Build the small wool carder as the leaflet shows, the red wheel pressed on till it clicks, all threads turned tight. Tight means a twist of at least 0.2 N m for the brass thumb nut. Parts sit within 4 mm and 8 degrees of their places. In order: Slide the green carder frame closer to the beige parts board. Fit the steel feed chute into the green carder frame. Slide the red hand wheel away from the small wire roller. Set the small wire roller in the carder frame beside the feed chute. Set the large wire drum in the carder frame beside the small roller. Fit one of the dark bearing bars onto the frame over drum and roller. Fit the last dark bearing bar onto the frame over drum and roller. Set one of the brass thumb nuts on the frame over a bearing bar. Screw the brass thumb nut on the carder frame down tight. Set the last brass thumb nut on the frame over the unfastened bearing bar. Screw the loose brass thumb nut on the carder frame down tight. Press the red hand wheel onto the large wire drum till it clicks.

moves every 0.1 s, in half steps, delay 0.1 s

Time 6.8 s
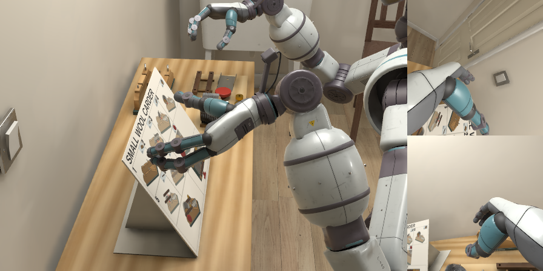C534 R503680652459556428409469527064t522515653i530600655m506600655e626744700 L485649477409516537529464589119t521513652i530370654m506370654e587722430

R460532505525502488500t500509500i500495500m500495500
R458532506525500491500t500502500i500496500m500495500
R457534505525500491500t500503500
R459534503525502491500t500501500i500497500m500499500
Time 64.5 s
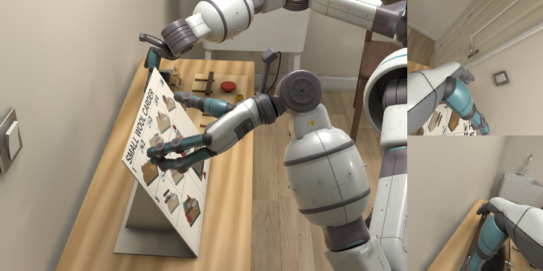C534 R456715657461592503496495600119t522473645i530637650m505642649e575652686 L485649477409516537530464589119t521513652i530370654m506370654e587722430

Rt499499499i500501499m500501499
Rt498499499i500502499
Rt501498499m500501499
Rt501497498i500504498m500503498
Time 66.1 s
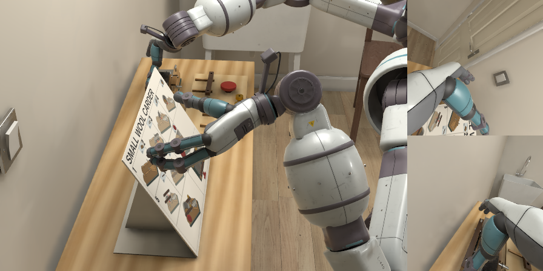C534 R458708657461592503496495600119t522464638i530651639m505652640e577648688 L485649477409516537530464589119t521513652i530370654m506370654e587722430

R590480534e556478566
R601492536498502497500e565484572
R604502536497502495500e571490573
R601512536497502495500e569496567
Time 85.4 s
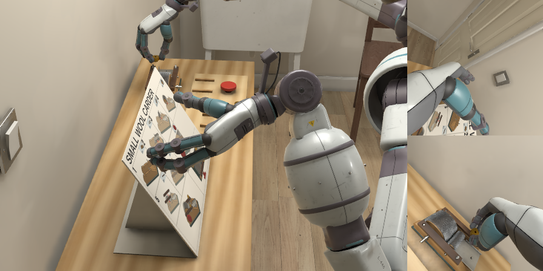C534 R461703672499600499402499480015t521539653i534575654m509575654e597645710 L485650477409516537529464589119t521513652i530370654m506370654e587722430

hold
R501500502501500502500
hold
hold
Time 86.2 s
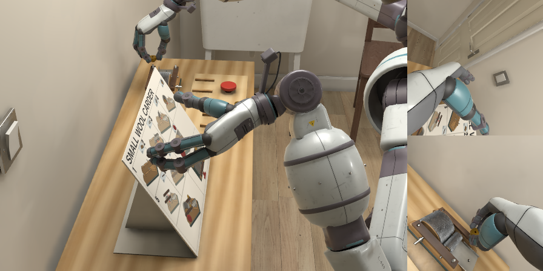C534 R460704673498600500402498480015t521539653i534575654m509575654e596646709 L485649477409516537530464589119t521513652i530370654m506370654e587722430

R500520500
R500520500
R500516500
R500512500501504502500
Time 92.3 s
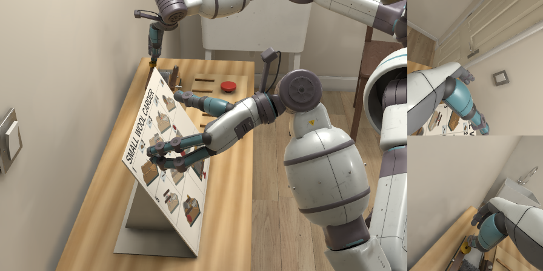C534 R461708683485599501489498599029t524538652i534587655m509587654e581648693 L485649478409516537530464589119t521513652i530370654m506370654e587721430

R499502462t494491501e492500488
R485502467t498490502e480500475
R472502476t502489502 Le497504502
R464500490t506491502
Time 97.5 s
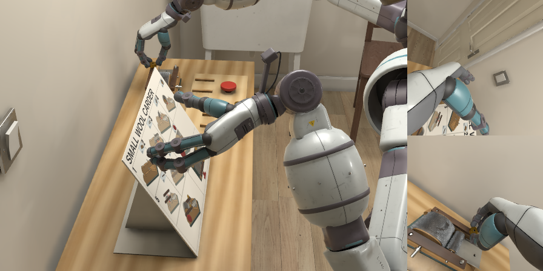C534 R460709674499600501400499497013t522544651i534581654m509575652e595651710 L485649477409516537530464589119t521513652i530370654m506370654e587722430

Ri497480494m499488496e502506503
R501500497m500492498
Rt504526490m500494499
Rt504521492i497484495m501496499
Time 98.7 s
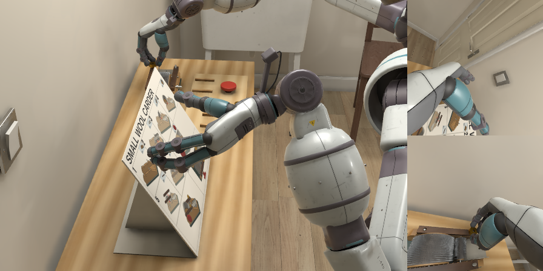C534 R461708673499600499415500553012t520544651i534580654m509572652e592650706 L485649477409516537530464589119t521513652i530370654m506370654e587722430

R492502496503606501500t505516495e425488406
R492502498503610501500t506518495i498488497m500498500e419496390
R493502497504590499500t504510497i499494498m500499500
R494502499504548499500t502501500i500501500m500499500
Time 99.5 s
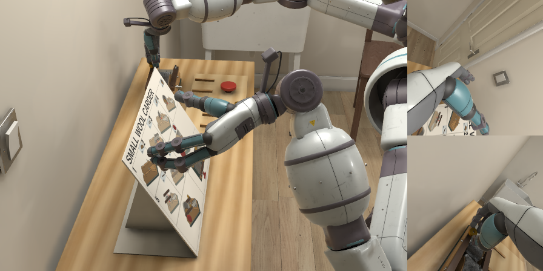C534 R460708672499600500487500599015t516541652i534580654m508573652e573648682 L485649477409516537530464589119t521514652i530370654m506370654e587722430

R497506502500482500500t504497500i500504500m500505500
R499504503500442500500t504497500i500503500m500505501e541488561
R501502504501410502500i500501500m501505501
R503500505499398503500t501499500i500499500e573498598
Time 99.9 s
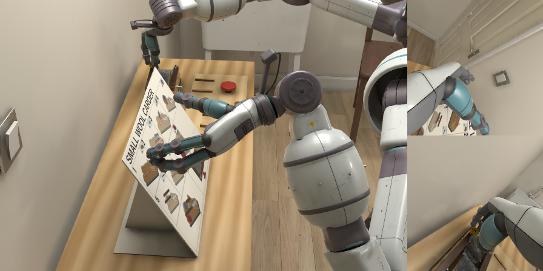C534 R460709672500600500460500592023t520538652i534584654m508578652e577647687 L485650477409516537530464589119t521513652i530370654m506370654e587722430

R505500504498400501500t499501500m501500500
R505498504498404501500t499498501m500501501e562518574
R502498503498410501500t501498502i500498500m500501502e551506555
R501498504497418502500t501501501i500495500m500503501e538504539
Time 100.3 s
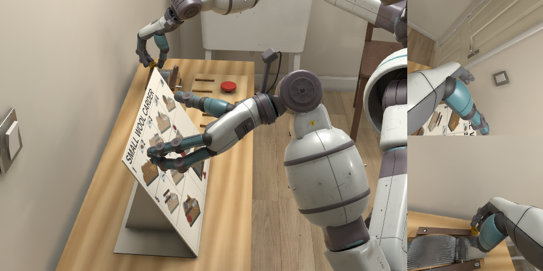C534 R461709673500600501409500542024t520537652i534583654m509580653e590649704 L485649477409516537530464589119t521513652i530370654m506370654e587722430

R501498504497426502500t501504501m500502501
R501500504497438502500t500505500i499500500
R501500504497464502500t500505500
R499500503t501505498i499495499m500497499
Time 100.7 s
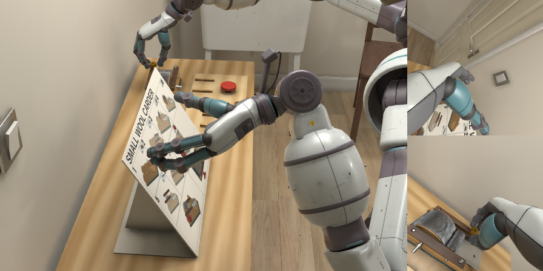C534 R460709673499600501400499493022t521540653i534582655m509582655e596653710 L485649477409516537530464589119t521513652i530370654m506370654e587722430

Rt502515495i499488497m499491497
Rt503524490i498483495m499487495
R501500502500500500500t502519493i498487496m500492497
Rt502521492i498487496
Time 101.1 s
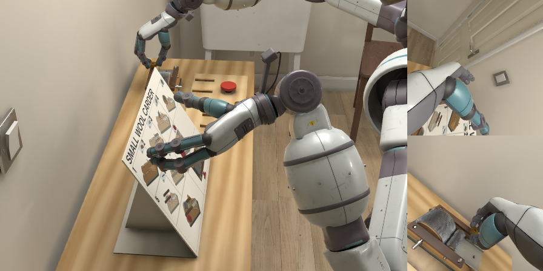C534 R460709673499600500400499492014t522544652i534579655m508576653e596654711 L485649477409516537530464589119t521513652i530370654m506370654e587722430

Ri498486495m500494497
R500498500500508500500t502522491i497485495m499493497e498486497
R500500500500530500500t502521492m499494497e498472494
R499498498500550500500t503522492
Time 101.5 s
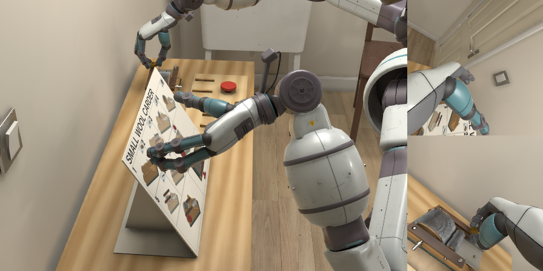C534 R460709673499600500400499496013t521544652i534579654m508576652e596653711 L485649477409516537530464589119t521513652i530370654m506370654e587722430

R499498498502560499500t504525490i497484495m500492497
R498500501502562499500t507529488i497482494m500489495e478464471
R498498501500562500500t509531487i497482494m500487495
R499498503500562500500
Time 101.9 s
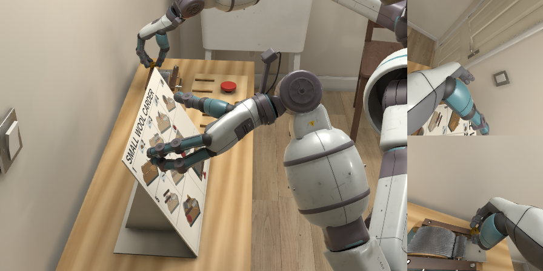C534 R460709672499600499408499538013t517544651i535577654m509578653e593646707 L485649477409516537529464589119t521513652i530370654m506370654e587722430

R499498503502564499500e466480456
R498498501502556499500t512530488i496484495m499488495
R498498501502532499500t513528489i496485495m499490496
Rt514526490m500495498
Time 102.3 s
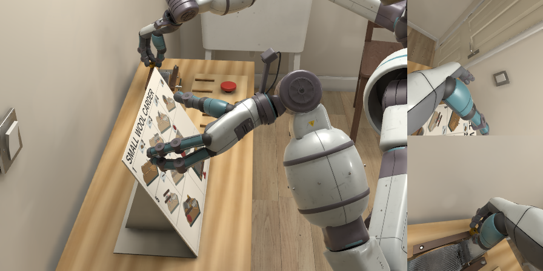C534 R460709672498600499431499572010t515545651i535577654m508573652e587643699 L485649477409516537530464589119t521513652i530370654m506370654e587722430

Rt514524491i496486495m500497499
Rt514522492i496487495m500498499
Rt510515495i497492497m500499499
Rt502504499i500498499m500499499
Rt499500500i501500500m500500499
Rt500500499i501500500m500501500
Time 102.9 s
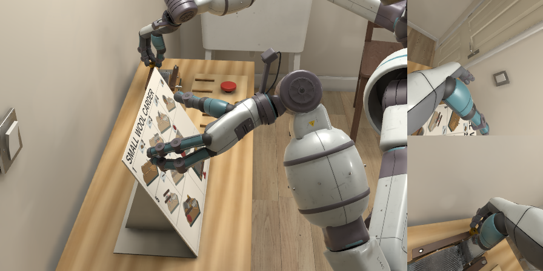C534 R460709673499600500432499573012t515543652i535578654m508573651e586643698 L485649477409516537530464589119t521513652i530370654m506370654e587722430

Rt501500499i500501500
Ri500502500m500502501
Rt501498500i500504500m500504501
Rt504491501i499507500m500509501
Rt507488502m500509502
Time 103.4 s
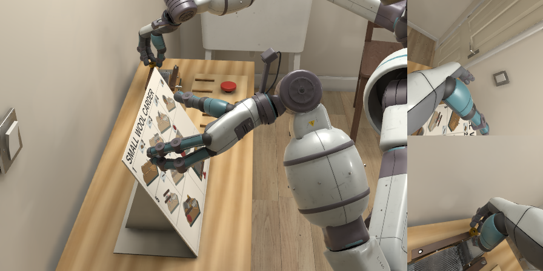C534 R460709673499600500432499573018t514540651i535581654m508577652e586643698 L485649477409516537530464589119t521513652i530370654m506370654e587722430

Rt506491502i499503501
Rt503497501m501502502
Ri499499500
R502498499
R502490499
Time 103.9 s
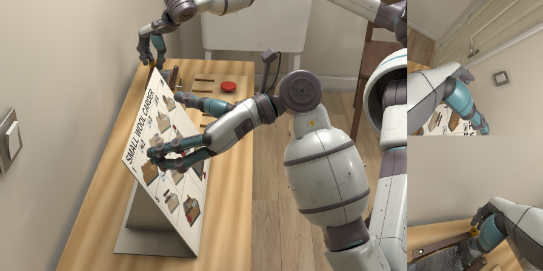C534 R460709673499600500432499573034t521531653i534585655m509584655e586643698 L485649477409516537530464589119t521513652i530370654m506370654e587722430

R505480497t501499500i500501500m500502500
R519468492e513472506
R537464483500496500500
R559466473500494500500
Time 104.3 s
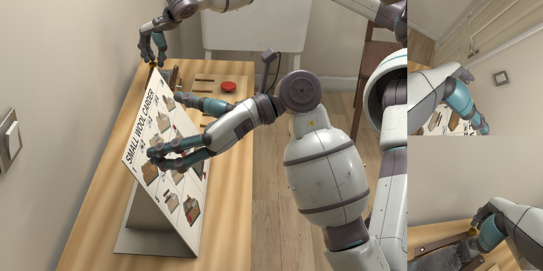C534 R462705672499600500432499573035t521530653i534585655m509586655e587640698 L484649477409516537530464589119t521513652i530370654m506370654e587722430

R578482465500492500500
R584494460500492500500e543478536
R588508458499492498500e541482533
R589516457501492497500e541488533
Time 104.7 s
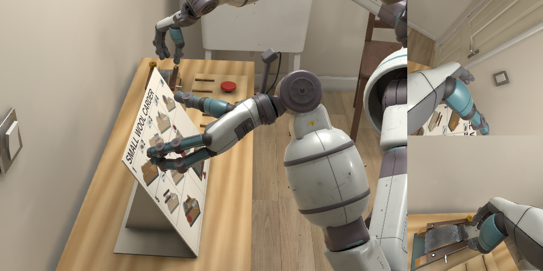C534 R477701664498600500428498569035t522530653i534585655m509586655e596635706 L485649477409516537530464589119t521513652i530370654m506370654e587722430

R591522456501490497500e537496530
R591522456498490497500e536498529
R590524459498492497500e534496525
R589524460499492498500e529500522
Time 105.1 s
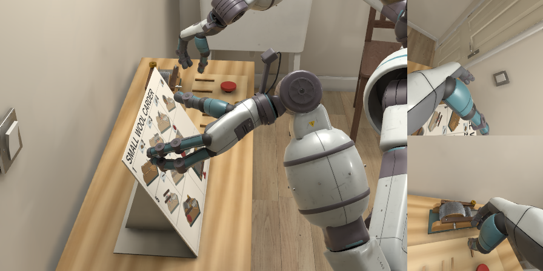C534 R496705655498600501423498564035t522530653i534585655m509586655e605633713 L485649477409516537530464589119t521513652i530370654m506370654e587722430

R589526457499492498500e525504519
R586532457501492497500e522504519
R581538460501490497500e514512514
R573546465499492498500e511516512
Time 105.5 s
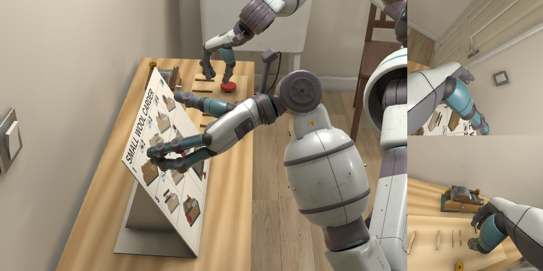C534 R515710646498600501420498560035t522530653i534585655m509586655e611633717 L485649477409516537530464589119t521514652i530370654m506370654e587722430

R562544470499494498500e508514512
R546536479499494498500
R527520487
R513510494
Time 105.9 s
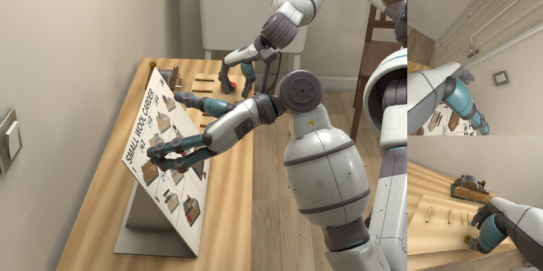C534 R528719639498600500417498555035t522530653i534585655m509586655e612636719 L485649477409516537530464589119t521513652i530370654m506370654e587722430

hold
hold
R497510499501500497500
R497520499
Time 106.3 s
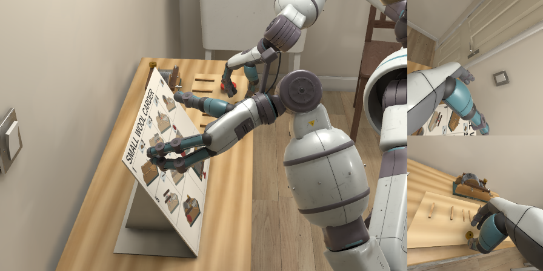C534 R530720639498600500416499555035t522530653i534585655m509586655e612637720 L485649477409516537530464589119t521513652i530370654m506370654e587722430

R497532499
R498534501e491512497
R500530500e489512495
R500520500 Le500500500
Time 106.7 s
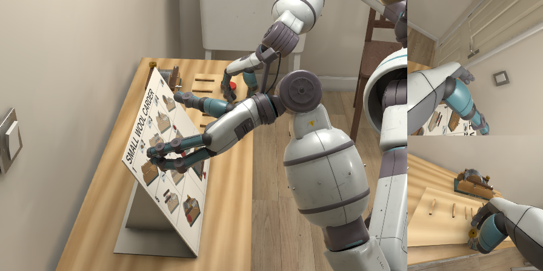C534 R530726638500600500416500555035t522530653i534585655m509586655e610640719 L485649477409516537530464589119t521513652i530370654m506370654e587722430

R502512499
hold
R500500500502500499500
Rt500502500i500498500m500498500
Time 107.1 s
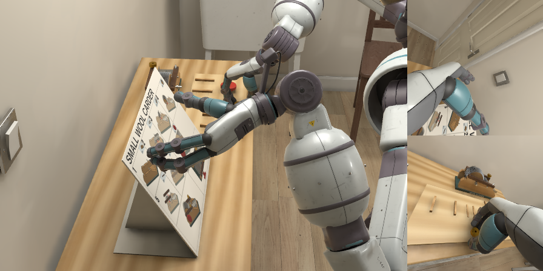C534 R530729638499600500416499555035t522530653i534585655m509586655e610642719 L485649477409516537530464589119t521514652i530370654m506370654e587722430

Rt500506500i500495500m500495500
Rm500495500
Rt500505500i500494500m500495500
R500500500t500504500i500494500m500495500
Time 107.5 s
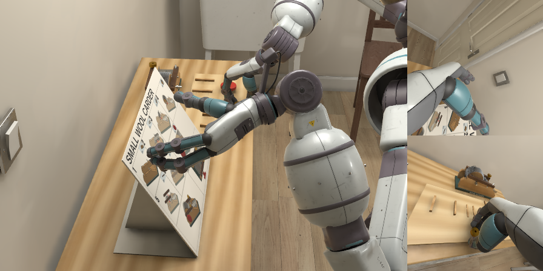C534 R530729638500600501416499555027t522534653i534582655m509582655e609642719 L485649477409516537530464589119t521514652i530370654m506370654e587722430

Rt500504500i500494500m500495500
Rt500504500i500494500m500494500
Rt500499500i500494500m500494500
Rt500502499i500498499m500499499
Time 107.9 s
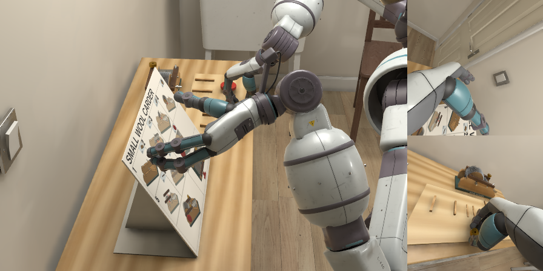C534 R530729638500600501416499555019t522537654i534576655m509577655e609642719 L485649477409516537530464589119t521513652i530370654m506370654e587722430

Rt500508498i499497498m499498498
Rt501514497i499497499m499498498
Rt501510498i499497499
hold
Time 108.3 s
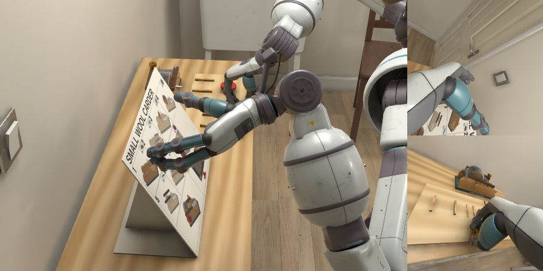C534 R530729638500600501416500555016t521538653i534575655m509575654e609642719 L485649477409516537530464589119t521514652i530370654m506370654e587722430

Ri499496498
hold
hold
R498490501
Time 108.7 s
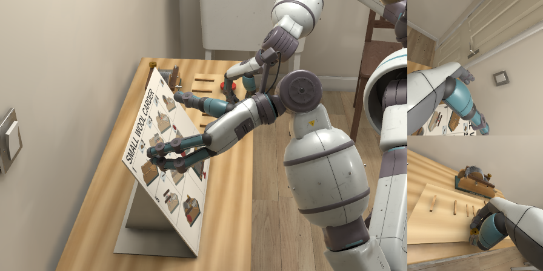C534 R530729638500600501416500555016t521539653i534575654m508575654e609642719 L485649477409516537530464589119t521514652i530370654m506370654e587722430

R497478502500498500500e508482502
R492460506500494500500e518470505
R483444511500488500500e526466507
R469432518500480500500e536468514
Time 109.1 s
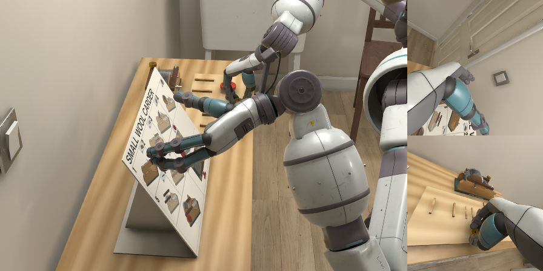C534 R529724639500600501415499553016t521539653i534575654m508575654e611639719 L485649477409516537530464589119t521514652i530370654m506370654e587722430

R456424527500474500500e540472517
R446428534498470501500e537482516
R441440537498468501500e532490515
R432460543498468501500t501509498i499495499m500496499e521502513
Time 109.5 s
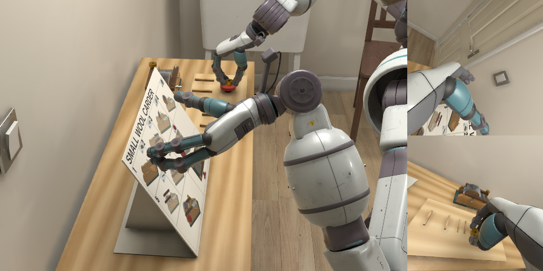C534 R520709644500600501407499537016t521539653i534575654m508575654e618633722 L485649477409516537530464589119t521514652i530370654m506370654e587722430

R424478548500468500500t501511497i499494499e509512511
R417492553500468500500m500495498e497524507
R416500554498468501500t501512497i499493498m500494498e487530502
R414504555498468501500e480534499
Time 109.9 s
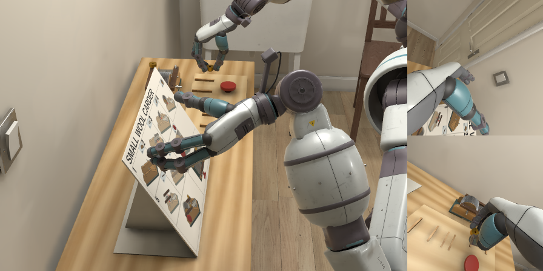C534 R505703654500600501401500514015t521540653i534575655m509575655e620635723 L485649477409516537530464589119t521514652i530370654m506370654e587722430

R416502554498468501500e474530493
R421504551498470501500e470534491
R426502545499472503500e465534487
R446502534499480503500
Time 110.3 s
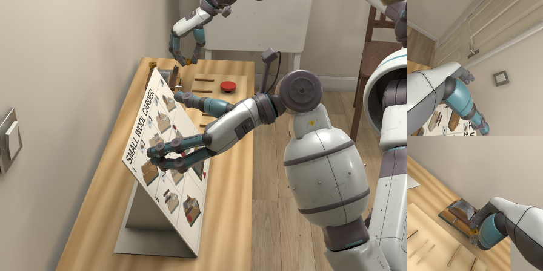C534 R487703666500600501400500490015t521540653i534575655m509575655e614641722 L485649477409516537530464589119t521514652i530370654m506370654e587722430

R465502523501488502500
R483500511501494502500
R496500501
Rt501510497m500496498
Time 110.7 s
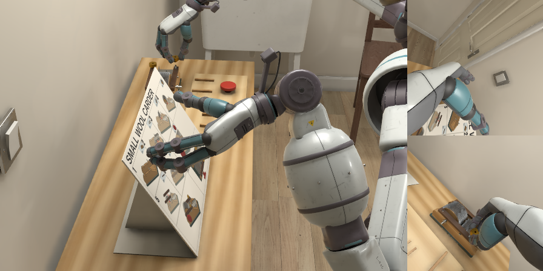C534 R478703671500600501402500479015t521540653i534575655m509575655e610646720 L485649477409516537530464589119t521514652i530370654m506370654e587722430

Rt501508498i499495499
hold
R501502502
R503506501499500503500m500497499
